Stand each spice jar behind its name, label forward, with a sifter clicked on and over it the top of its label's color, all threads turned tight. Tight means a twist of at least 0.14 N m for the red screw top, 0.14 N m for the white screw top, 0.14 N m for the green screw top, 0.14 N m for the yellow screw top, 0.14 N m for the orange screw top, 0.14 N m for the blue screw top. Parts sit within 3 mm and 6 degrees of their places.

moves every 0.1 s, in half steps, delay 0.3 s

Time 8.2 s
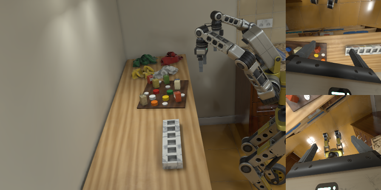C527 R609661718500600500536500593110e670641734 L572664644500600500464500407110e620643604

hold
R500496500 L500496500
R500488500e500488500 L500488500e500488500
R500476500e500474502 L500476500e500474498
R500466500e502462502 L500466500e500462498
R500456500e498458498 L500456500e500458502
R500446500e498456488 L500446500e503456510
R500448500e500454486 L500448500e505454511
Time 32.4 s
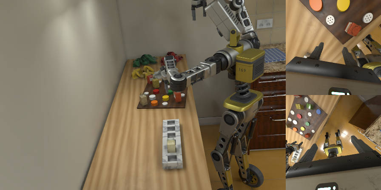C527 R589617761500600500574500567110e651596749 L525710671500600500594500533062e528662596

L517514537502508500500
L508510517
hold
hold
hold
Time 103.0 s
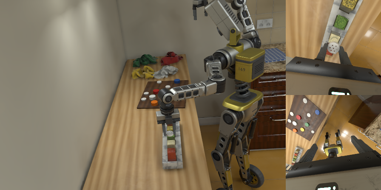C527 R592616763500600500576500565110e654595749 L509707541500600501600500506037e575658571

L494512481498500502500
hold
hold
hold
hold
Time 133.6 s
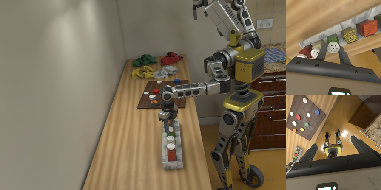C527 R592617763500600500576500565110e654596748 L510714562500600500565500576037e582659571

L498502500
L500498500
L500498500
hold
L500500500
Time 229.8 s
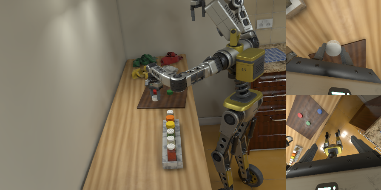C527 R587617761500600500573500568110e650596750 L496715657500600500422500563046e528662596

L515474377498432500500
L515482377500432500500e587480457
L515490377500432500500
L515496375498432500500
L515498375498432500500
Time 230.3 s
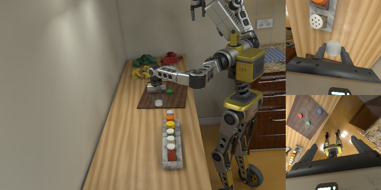C527 R587617761500600500573500568110e650596749 L500707624500600500400500503046e552652578

L517496377500432500500e558490488
L517496375500430500500e552496491
L515498375498430500500e537496495
L515496377498432500500e527494498
L516496379498434500500e518496498
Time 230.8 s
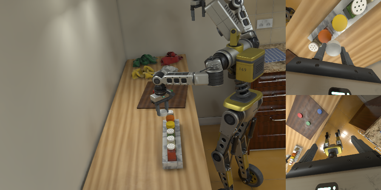C527 R588617761500600500573500568110e650596750 L504705590500600500419501442046e572648571

L516498383498436500500e508500499
L514500399498444500500
L509502416498454500500
L506508440498468500500
L503514462498478500500
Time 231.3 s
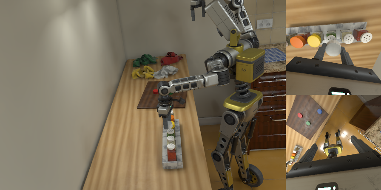C527 R588616761500600500573500568110e650596749 L508705557501600500469500405046e579647570

L500510482
L501504494500498502500
hold
L500500502500500500500
hold
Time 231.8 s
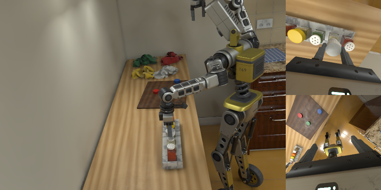C527 R587617761500600500573500568110e650596749 L510707545501600499491500400046e577648570

hold
L500504502
L497508504
L497510504
L498510502
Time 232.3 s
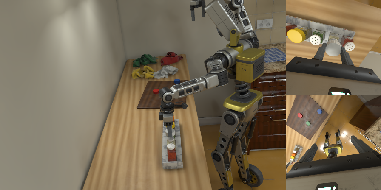C527 R587617761500600500573500568110e650596749 L510707545500600499491500400046e577648570

L498510500
L500510500
L500512500
L500512500
L500512500
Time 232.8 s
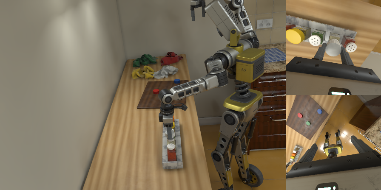C527 R587617761500600500573500568110e650596749 L509710546500600500491500400046e577649570

L500510500
L500510500
L500512500
L500514500
L500500500
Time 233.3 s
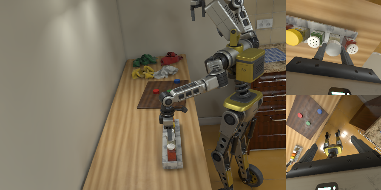C527 R587617761500600500573500568110e650596749 L509713546500600500491500400046e577650570

hold
hold
hold
hold
hold
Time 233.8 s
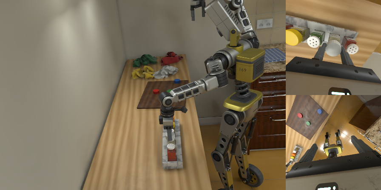C527 R587617760500600500573500568110e650596749 L509713546500600499491500400046e577650570

L500494500
L500488500
L500486500
L500486500
L500490500
hold
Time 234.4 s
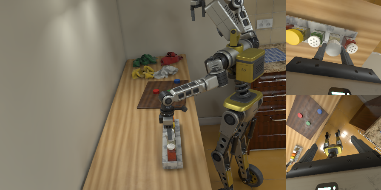C527 R587617761500600500573500568110e650596749 L509711546501600500491500400046e577649570

hold
hold
L500504498
L502508498
L502510498
L500510498
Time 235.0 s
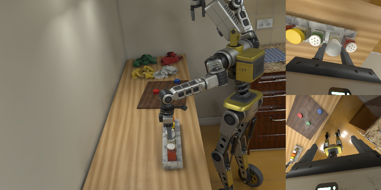C527 R587617761500600500573500568110e650596749 L509710546500600500491500400046e577648570

L500510500
L500512502
L500512500
L500510500
L500510500
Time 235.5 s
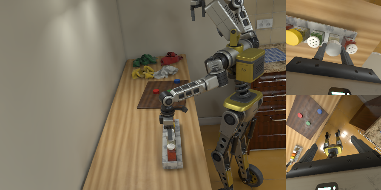C527 R587617761500600500573500568110e650596749 L510712546500600499491500400046e577649570

L500512500
L500512500
L500510500
L500510500
L500512500
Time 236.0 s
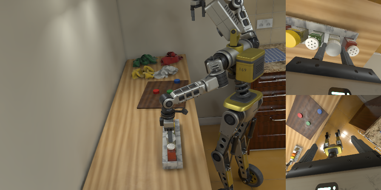C527 R587617761500600500573500568110e650596749 L510716545500600500491500400046e577650570

L500500500
hold
hold
hold
hold
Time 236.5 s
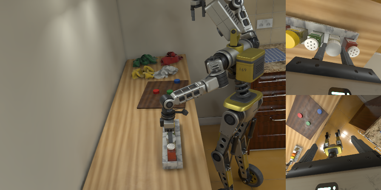C527 R587617761500600500573500568110e650596749 L510716545500600500491500400046e577651570

hold
L500502500500528498500
L500504500500558498500
L500506500500584500500
L500506500500604500500e503518496
L500506500500614498500
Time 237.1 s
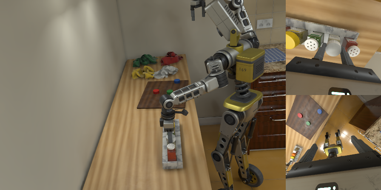C527 R587617761500600500573500568110e650596749 L510716545500600500483500401046e577651570

L500506500500616498500
L500506502500616498500e500508500
L500504502500616498500
L500506500500616498500e498514498
L500506500502616498500
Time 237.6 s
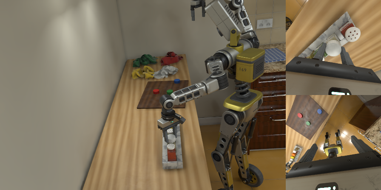C527 R588617761500600500573500568110e650596749 L510716545500600500411500455046e577653569

L500506500502616500500
L500504502500616500500e502510498
L500504502500616498500
L500504502502618498500
L500506502502618500500e500512498
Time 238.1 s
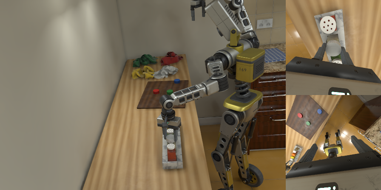C527 R588617761500600500573500568110e650596749 L510717545500600500418500557046e577655569

Re498502500 L500504502502616500500
L500504502502616498500
L500504502502616498500
L500504502502616498500
L500504502502616498500
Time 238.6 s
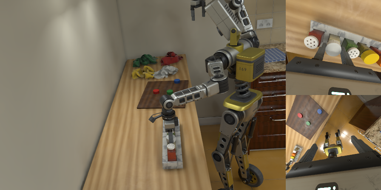C527 R588616761500600500573500568110e650595750 L510717545500600499512501599046e578657569

L500504502502616498500e500510500
L500504502502616498500
L500504502502616498500
L500504502502616498500e498508500
L500504502500616498500
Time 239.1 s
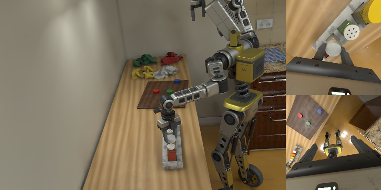C527 R588617761500600500573500568110e650596749 L510717545501600500593500537046e578658569

L500504502500612500500
L500506500502596500500
L500504500502572498500e496508499
Re496506497 L500504502500540498500
hold
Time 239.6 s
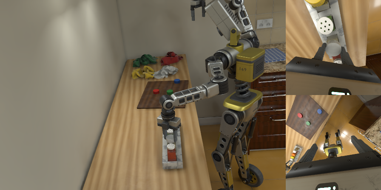C527 R588617761500600500573500568110e650595750 L510717545500600499577499436046e578659569

L500504500500504500500
hold
hold
L500502502500498498510
L500502502500494498509
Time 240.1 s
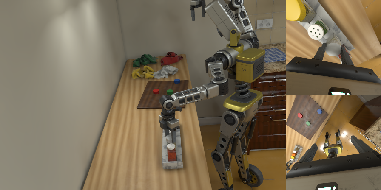C527 R588616761500600500573500568110e650596749 L510717545500600500551500414046e578660569

L500500500500472500500
L500498500500446500500
L500498500500416500500
L500500500498396500500
L500500498498386500500e500498500
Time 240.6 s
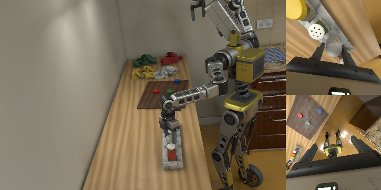C527 R587617761500600500573500568110e650596749 L510717546501600500558500419055e578660569

L500500500500384502500
L498500500500384502500
L500500500500384500500e498498500
L500500500500384500500
L500502500498384500500
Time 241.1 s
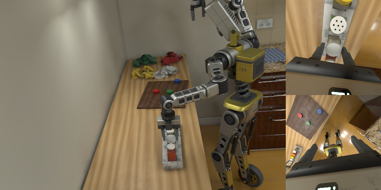C527 R587617761500600500573500568110e650596749 L510717546501600500600499499055e578659569

L500502500498384500500e500500500
L500500500500390500500
L500500500500410500500
L500500500498434500500
L500500502500460500500
